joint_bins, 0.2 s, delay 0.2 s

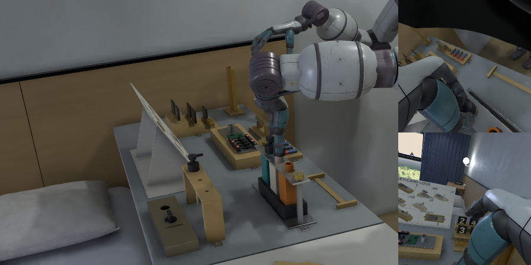R joints 22 38 -19 131 24 -61 47, 612 -135 273, 37 40 -84, 92 0 40, 119, tips 21 -14 152, 30 130 154, 6 130 154. L joints 59 57 -43 68 98 -94 -93, 657 526 178, 1 9 -100, 11 99 10, 14, tips 21 -34 153, 23 -81 154, 9 -56 79. Torso joints 557. Camera 758 1831 737, 8 -93 -36, -99 -5 -10

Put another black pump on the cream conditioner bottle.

128 128 128 128 128 128 128 255 128 128 128 128 128 128 128 128 128 128 128 128 128 128 128 128 0 128 128 128 128 128 128 128 128 128 128
